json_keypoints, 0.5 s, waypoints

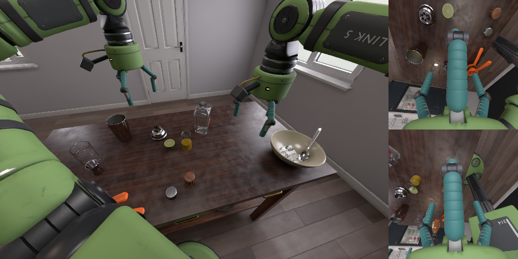R 466 42 305, 0 0 -100, 0 -100 0, 102. L 364 405 337, 0 0 -100, 0 -100 0, 102. Camera 121 43 545, 63 38 -67, 51 -86 0
{"right": {"points": [465.8, 42.5, 425.5, 465.8, 103.5, 305.5, 465.8, -18.5, 305.4]}, "left": {"points": [364.2, 405.4, 457.4, 364.2, 344.4, 337.4, 364.2, 466.4, 337.4]}}

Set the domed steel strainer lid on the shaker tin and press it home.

{"left": {"points": [372.2, 398.7, 432.5, 372.4, 365.9, 308.6, 377.3, 455.3, 317.6]}}
